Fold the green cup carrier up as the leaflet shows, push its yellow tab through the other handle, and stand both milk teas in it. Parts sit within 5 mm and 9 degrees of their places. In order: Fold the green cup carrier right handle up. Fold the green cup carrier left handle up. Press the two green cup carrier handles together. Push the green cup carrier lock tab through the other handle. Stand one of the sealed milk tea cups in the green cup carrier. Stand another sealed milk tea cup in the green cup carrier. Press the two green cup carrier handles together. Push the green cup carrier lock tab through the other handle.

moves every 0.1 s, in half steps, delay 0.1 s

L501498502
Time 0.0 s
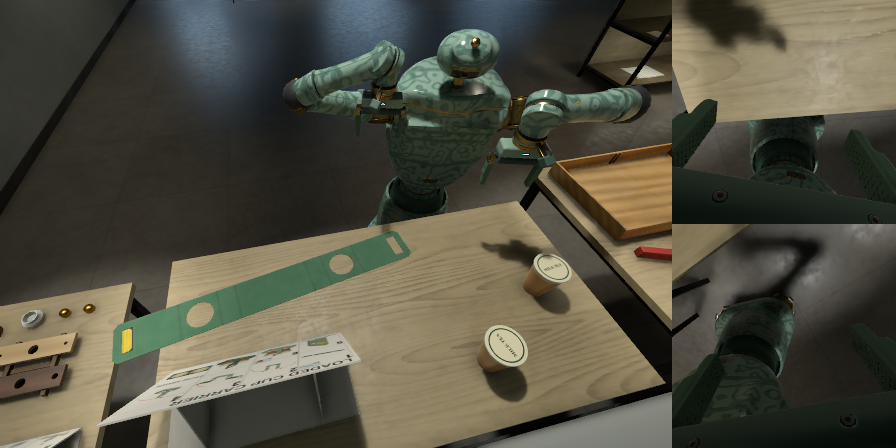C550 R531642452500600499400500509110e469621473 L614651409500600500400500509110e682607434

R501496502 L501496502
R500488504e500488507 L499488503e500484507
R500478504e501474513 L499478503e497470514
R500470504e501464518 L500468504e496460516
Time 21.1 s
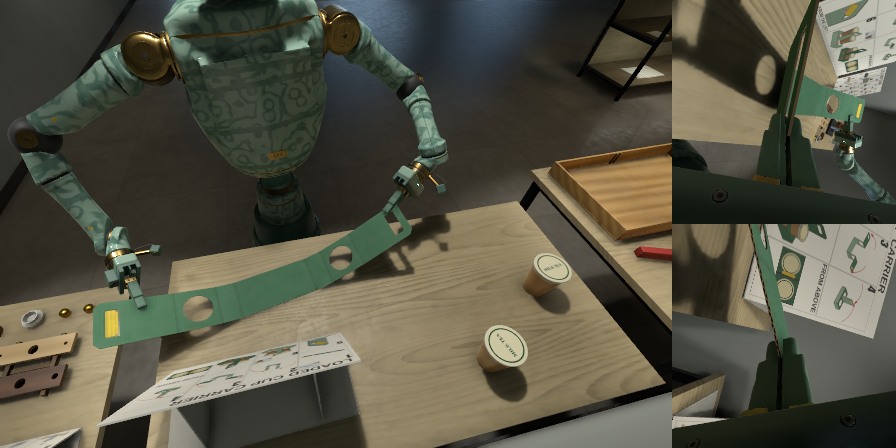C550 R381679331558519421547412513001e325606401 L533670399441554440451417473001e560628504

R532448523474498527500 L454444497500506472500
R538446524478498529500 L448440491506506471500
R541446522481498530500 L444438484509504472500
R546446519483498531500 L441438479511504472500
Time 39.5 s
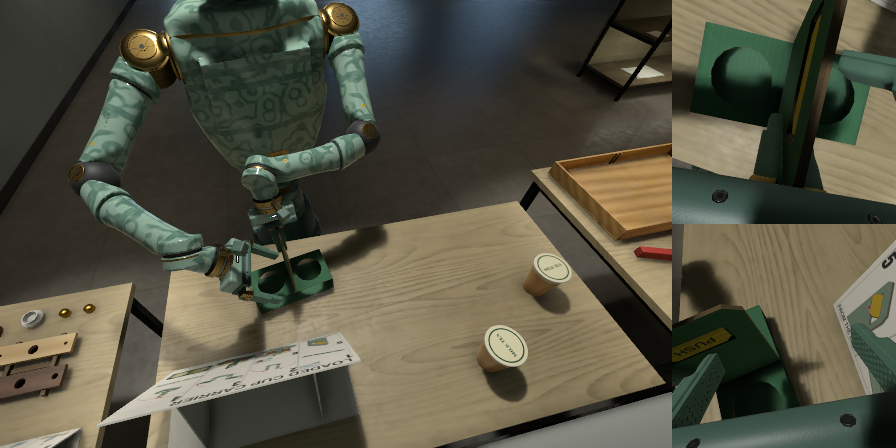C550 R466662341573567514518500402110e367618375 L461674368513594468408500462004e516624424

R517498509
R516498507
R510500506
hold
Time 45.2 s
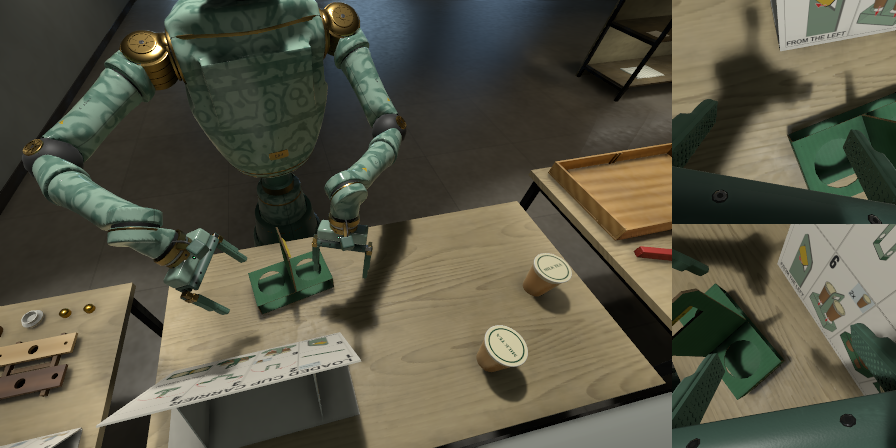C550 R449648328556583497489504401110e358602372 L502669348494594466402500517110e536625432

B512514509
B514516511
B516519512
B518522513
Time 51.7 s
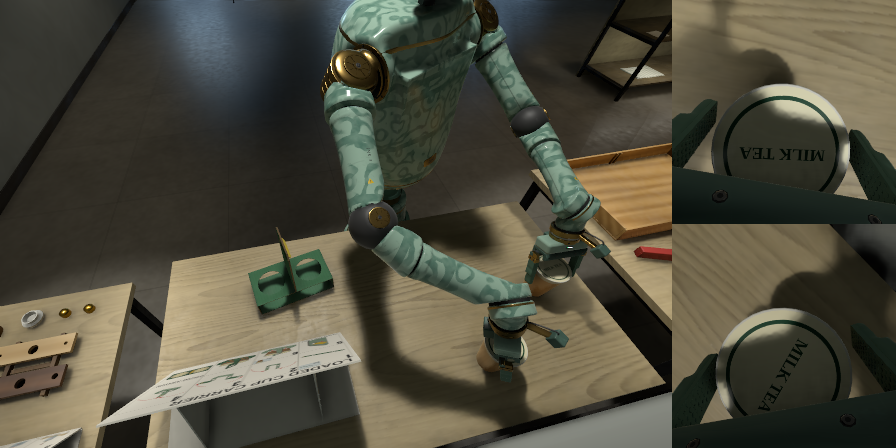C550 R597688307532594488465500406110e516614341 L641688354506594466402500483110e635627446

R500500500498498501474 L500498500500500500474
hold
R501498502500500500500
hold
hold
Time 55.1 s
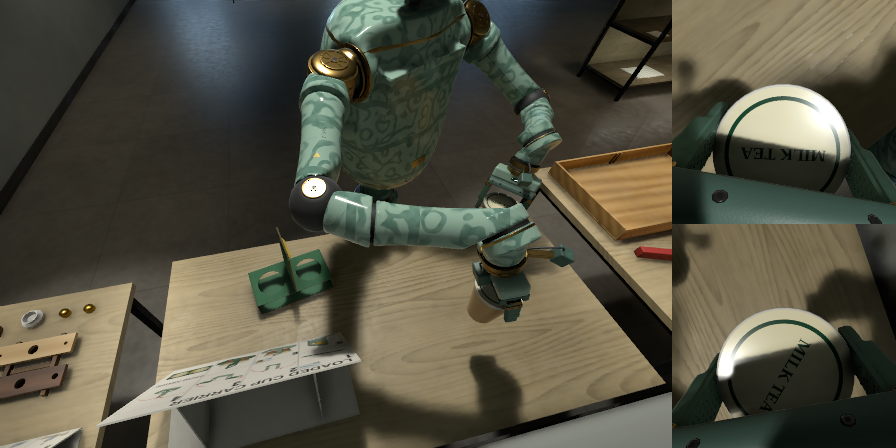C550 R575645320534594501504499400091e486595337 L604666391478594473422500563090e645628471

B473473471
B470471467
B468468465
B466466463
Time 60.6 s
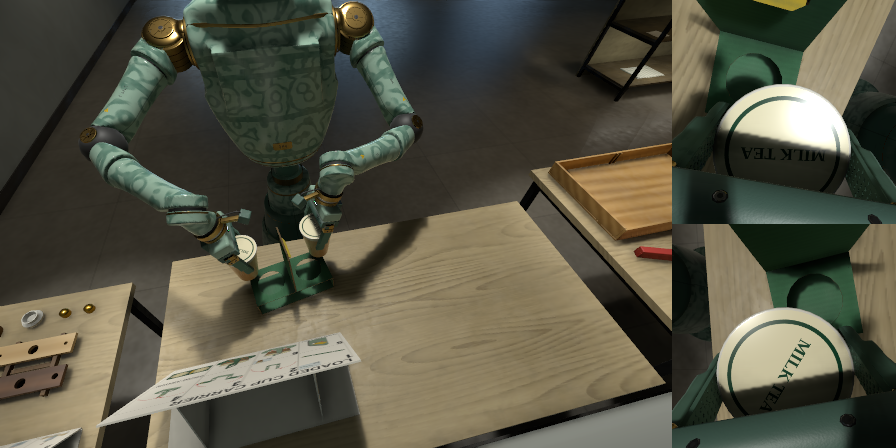C550 R444670358530595513539501408091e370610395 L481671374469594487460499592090e545627437

R549510469 L490508445
R545506489 L477504462
R541502506 L470500476
R534500514 L467500485
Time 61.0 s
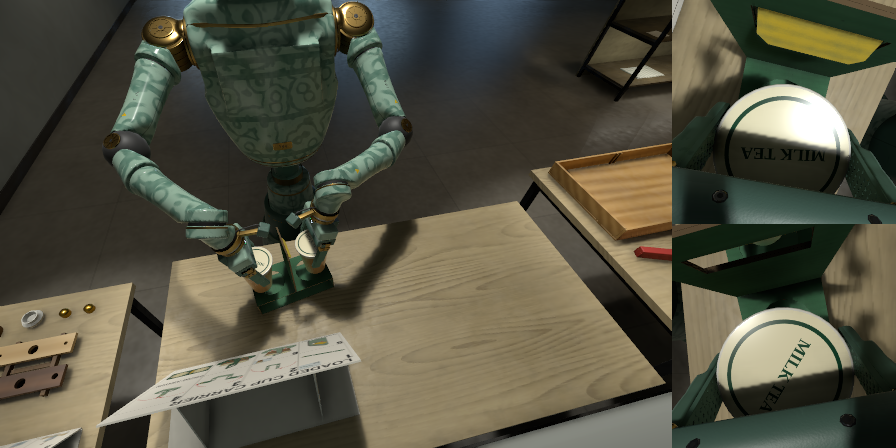C550 R453673355529595513539500408091e381611393 L477673365469594487460500592090e537626432

R521498511 L477498493
R509500507 L490498499
R501506502 L501506502
R501516502 L501516502
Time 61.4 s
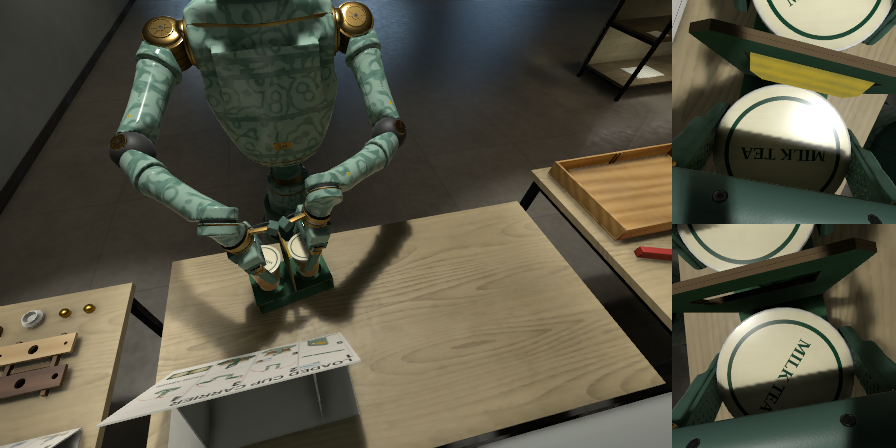C550 R456674356529595513539500408091e383612393 L474674364469594486460500592090e534626431

R501528502 L499528503
R501538502 L499540503
R499546503 L499546503
R501544502 L501544502
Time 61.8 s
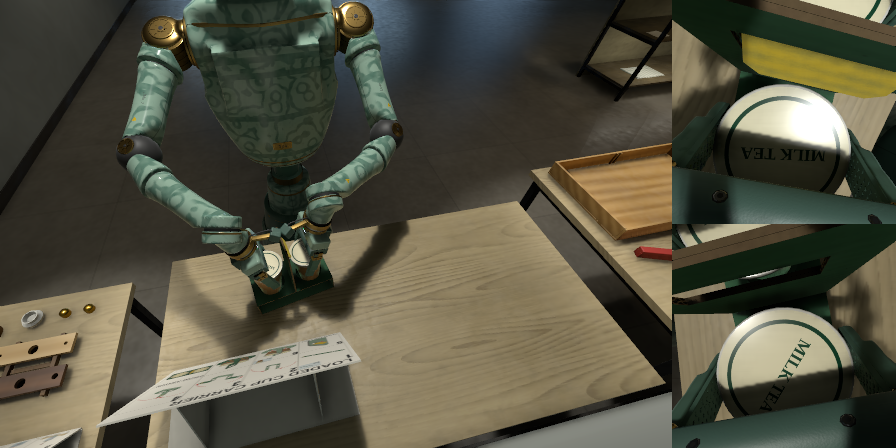C550 R457682356529595513539500408091e385616395 L474682364469594486460500592090e532629432

R499534503 L501534502500500500500
R501518502 L499520503
R498508501 L499506503
R499502503498500501519 L499502503500500500520
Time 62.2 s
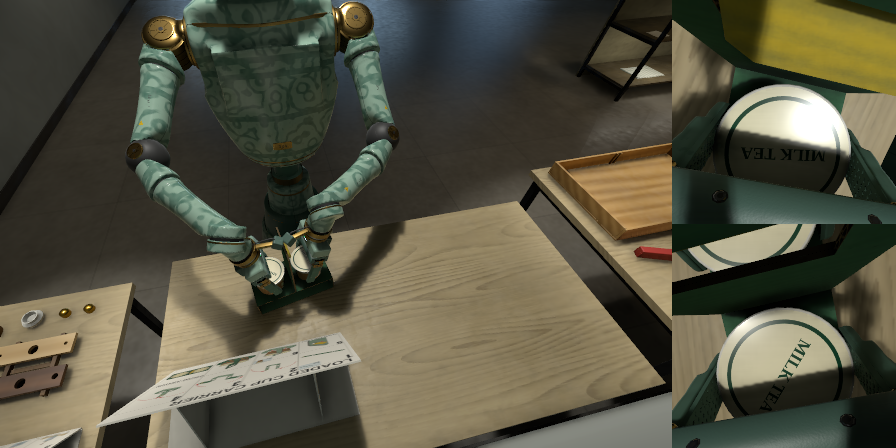C550 R457688356529595513539500408091e387619396 L474687364469594486460500592090e531631433

hold
R498498501500500500500
hold
R497496499 L504496502
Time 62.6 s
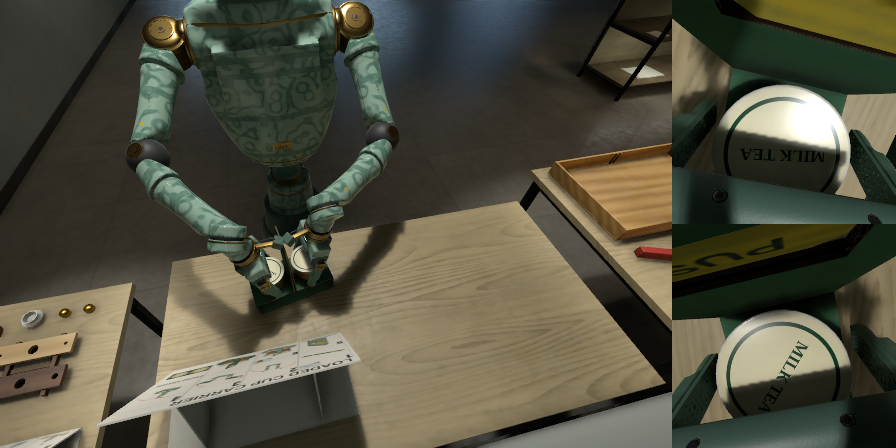C550 R456687356529595512539500408110e387619396 L474688364469594487460500592110e530631433

R485476495 L516476507
R472454489 L529454513
R464444487 L535442516
R462442488e462466490 L536440518
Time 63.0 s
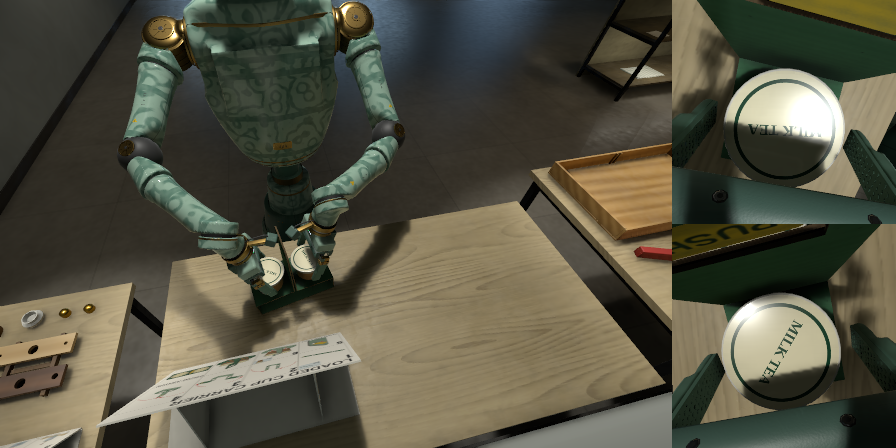C550 R452680354529595512539500408110e382615395 L479680366469594486460500592110e537629435

R459442490e458464492 L535440523
R453442495 L535440531
R443444506 L535442547
R435442516 L535442558
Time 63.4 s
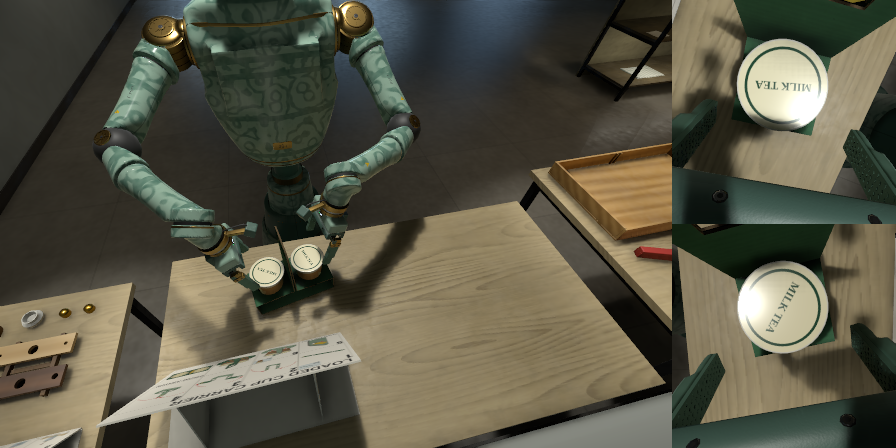C550 R442668353529595512539499408110e371608394 L486668372469594486460500592110e548625438

R432442522 L533442567
R436446522 L531444563e553480531
R458466516 L520464542
hold
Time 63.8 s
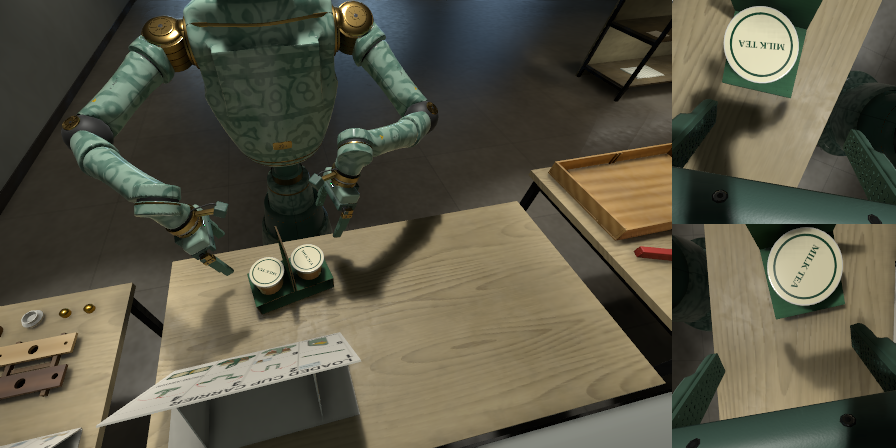C550 R430658357529595511539499408110e358603397 L492658384469594486460501592110e559622444

R498498501
hold
R503500498501500497500 L498498501500498500470
R518502483503506486500 L492492498500484500500
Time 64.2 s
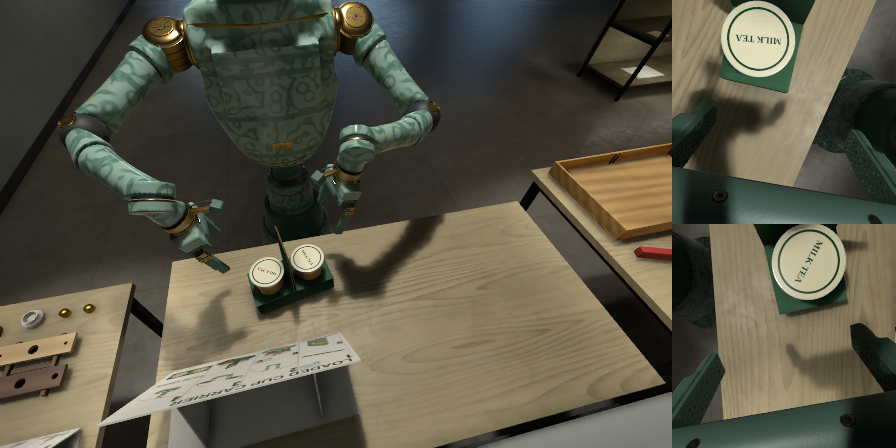C550 R430658357530595512539499408110e358603397 L492658384469594486460500592101e559621444

R532504464509512476500 L486486492500470500500
R541504452511514468500 L484484489500462500500
R543506451510514466500 L484482489499460498500
R543504451508514467500 L483482491499460498500
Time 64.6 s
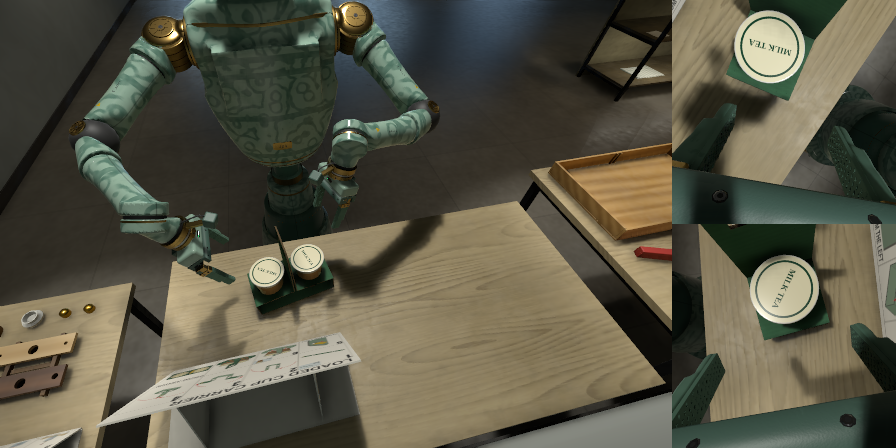C550 R437659348549586516531499405110e364608396 L489655382473594479439500579080e557620441

R541504452508514467500 L483482491500460500500
R542502454509514469500 L485482490498460501500
R545504459509514472500 L485482490498460501500
R551506472506510478500 L485482490500460500500
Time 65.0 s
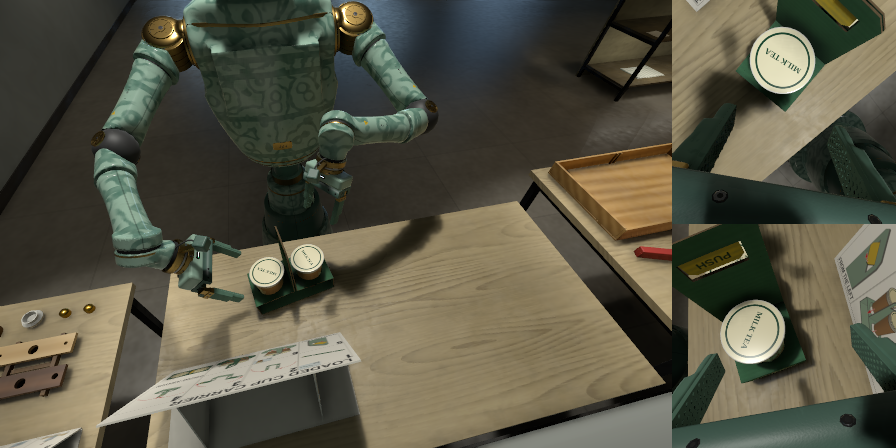C550 R446660339568571516522501403110e376612394 L486651380480594472418500558080e555617437

R555510486502508487500 L485484490500460500500
R560510499500504493500 L483482491500460500500
R559510505 L486482492500460500500e476488475
R538506505 L486482492500460500500
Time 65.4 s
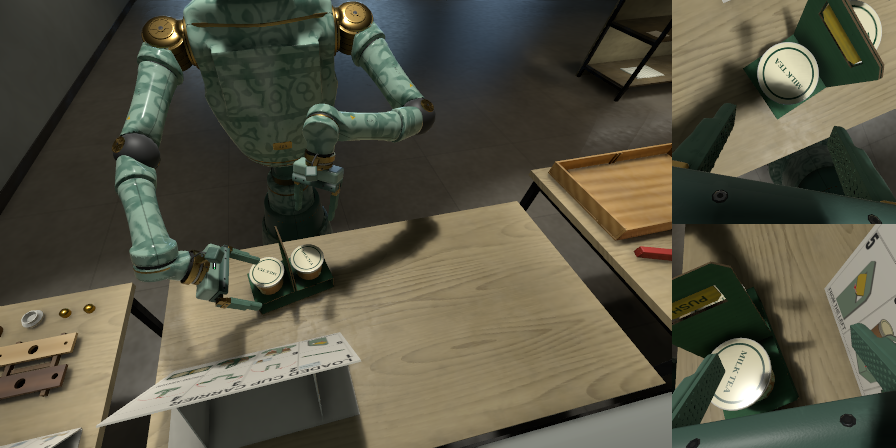C550 R458662337573566515519501402110e386614394 L483648378489594468405500532080e550614432

R515502502 L485482490500460500500
L483482491499462498500
L483482494497462499500
L484482493498460501500
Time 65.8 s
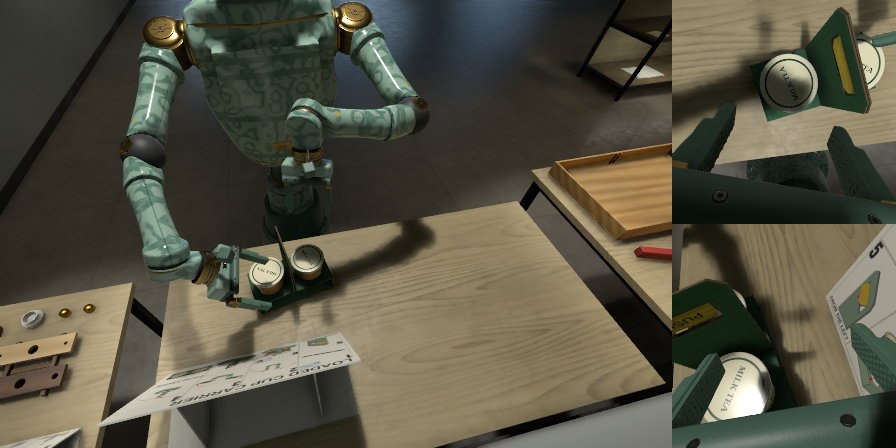C550 R460662337573566515519501402110e387614394 L480645376499594466400501504080e545609426

L486482492500460500500
L486482492500460500500
L483484494500462500500
L476488491500464500500
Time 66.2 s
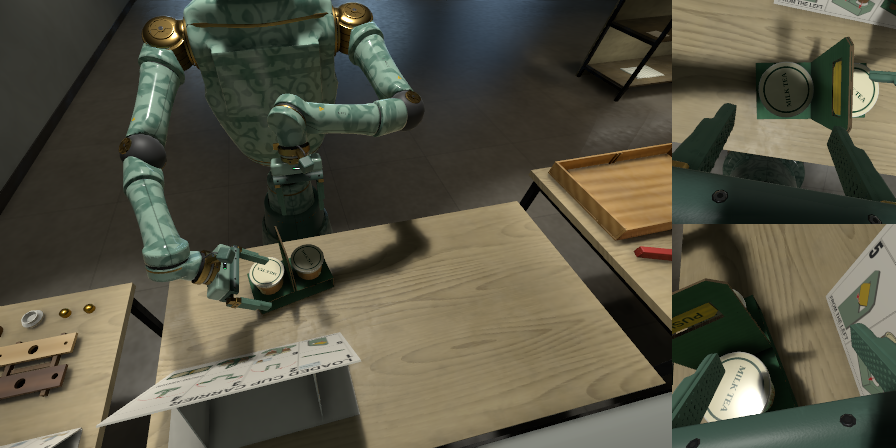C550 R460662337573566515519501402110e387614394 L477641374509594467403500475080e539602420

L463494485500470500500e446482476
L441508475500482500500e428500478
L426524470500492500492e417514482
L440542478e436528494
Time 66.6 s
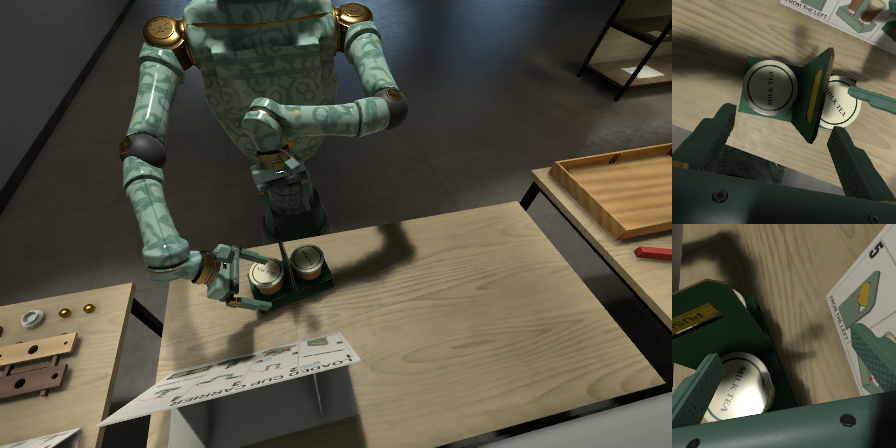C550 R460662338573566515519501402110e387614394 L466643370514594469408501461073e524601416

L467556487
L489566497
L498570501498502501494
L501564502
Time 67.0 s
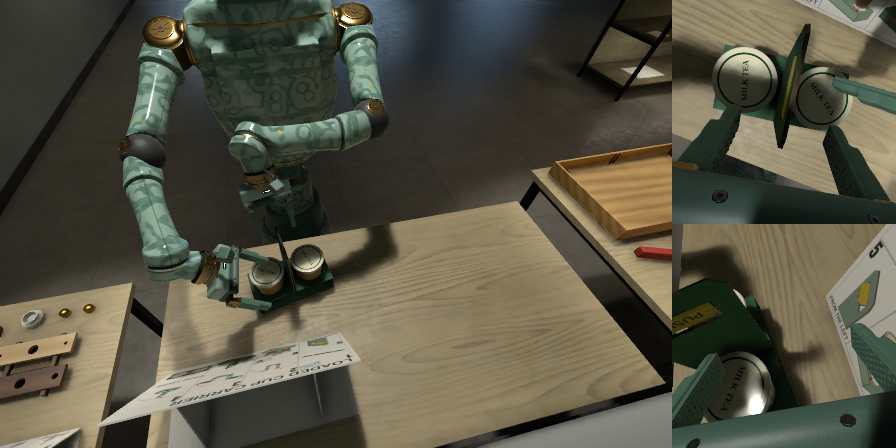C550 R460662338573566515519501402110e387614394 L461656368514594469408501461066e519609417

L501558502
L501552502
L501552502
L501552502
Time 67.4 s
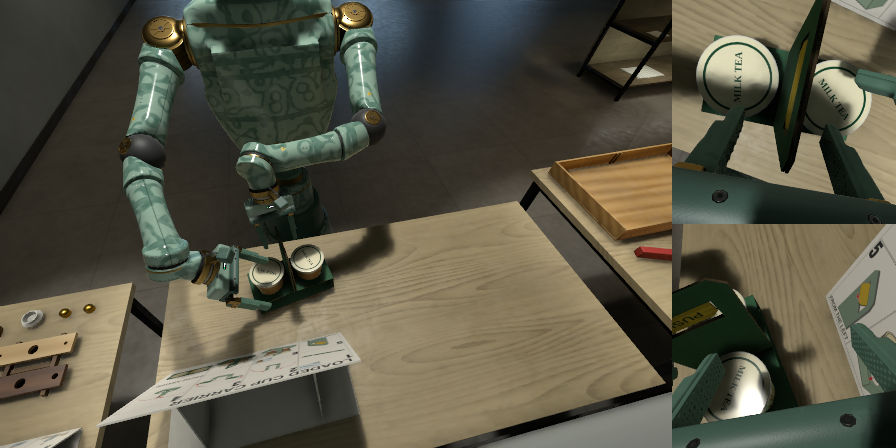C550 R460662338573566515519501402110e387614394 L461667368514594469408501461066e518615420

L501548502
L501528502
L499510503
hold
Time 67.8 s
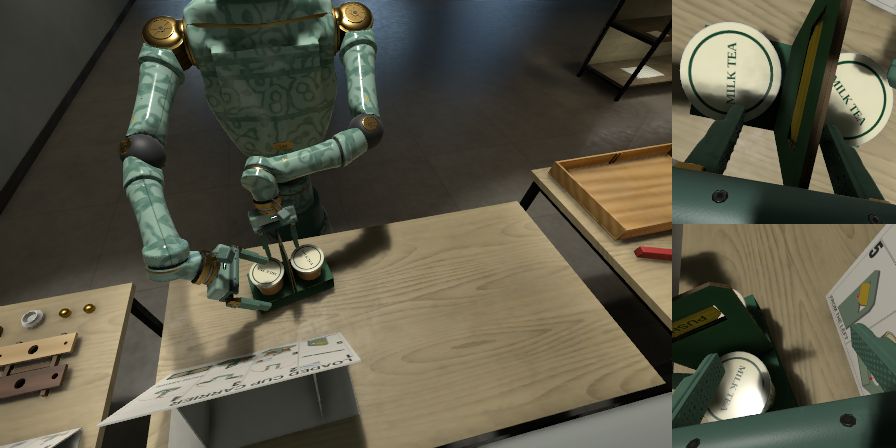C550 R460662337573566515519501402110e387614394 L461674368514594469408501461066e517618421

hold
L500500500500500500474
L497500499500500500460
L498500501500500500460
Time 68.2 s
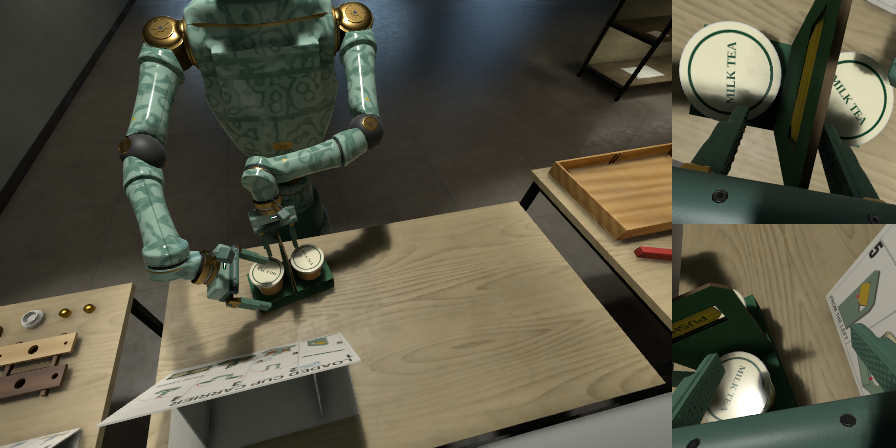C550 R460662338573566515519501402110e387614394 L461674368514594469408501461030e517618421

L500500500500500500470
hold
hold
hold
